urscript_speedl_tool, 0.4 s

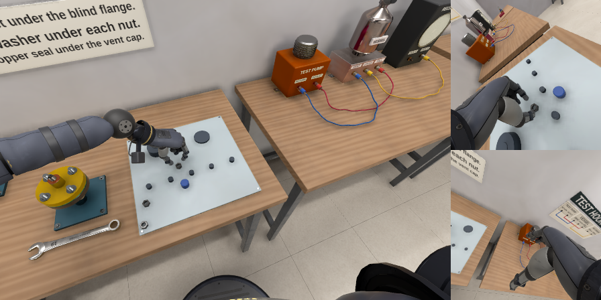R 215 94 397, 0 100 0, -17 0 99, 96, tips 15 -12 123, 21 106 124, 4 106 125, -13 107 122, -28 104 102. L -158 561 392, 0 100 0, -91 0 -41, 15, tips 15 -26 125, 16 -67 125, 6 -44 75, -10 -40 66, -21 -39 59. Camera 603, 0 79 61, 100 0 0

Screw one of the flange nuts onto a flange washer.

speedl(in_tool([0.000, 0.000, 0.000, 0.00, 0.00, 0.00]), a=5) # right
rq_move(0) # right
set_thumb([0.000, 0.000, 0.000]) # right
set_index([0.000, 0.000, 0.000]) # right
set_middle([0.000, 0.000, 0.000]) # right
set_ring([0.000, 0.000, 0.000]) # right
set_little([0.000, 0.000, 0.000]) # right
speedl(in_tool([-0.001, 0.000, 0.033, 0.00, 0.00, -0.02]), a=5) # left
rq_move(216) # left
set_thumb([0.000, 0.000, 0.000]) # left
set_index([0.000, 0.000, 0.000]) # left
set_middle([0.000, 0.000, 0.000]) # left
set_ring([0.000, 0.000, 0.000]) # left
set_little([0.000, 0.000, 0.000]) # left
